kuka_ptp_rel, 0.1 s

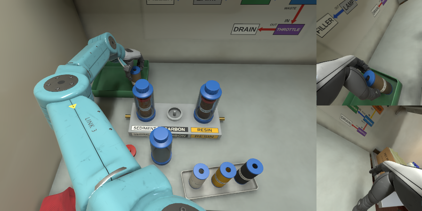R joints 95 37 -89 124 54 -89 87, 460 -105 258, 0 0 -100, 100 0 0, 96, tips 15 -12 123, 21 106 124, 4 106 125. L joints 58 72 -66 48 113 -42 -38, 489 648 114, 1 0 -100, -100 -1 -1, 53, tips 15 -13 124, 21 -81 126, 4 -80 125. Torso joints 349. Base. Camera 70 256 671, 48 32 -82, 53 -85 -2

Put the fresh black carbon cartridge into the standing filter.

L: PTP_REL {A1 0.19, A2 0.24, A3 -0.04, A4 0.36, A5 -0.24, A6 -0.13, A7 0.34}
L: GRIP(53.0)
